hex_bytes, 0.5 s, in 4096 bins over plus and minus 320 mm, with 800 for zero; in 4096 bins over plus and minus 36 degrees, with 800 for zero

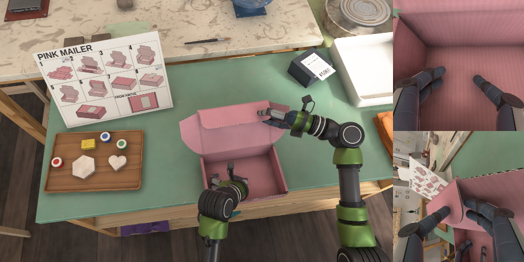R 196 786 434, -72 51 47, 60 80 6, 24, tips 0 -23 144, 12 17 145, -12 20 145. L 75 945 275, -11 83 54, 99 8 8, 49, tips 0 34 146, 12 -30 147, -12 -35 147. Base. Camera 1828, -3 90 44, 100 3 0

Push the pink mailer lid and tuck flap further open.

8008057FD7FB8037EF9F98007EC8068008368088008008008018028008008008009E88007E67FD80080080080081E7FF800800800
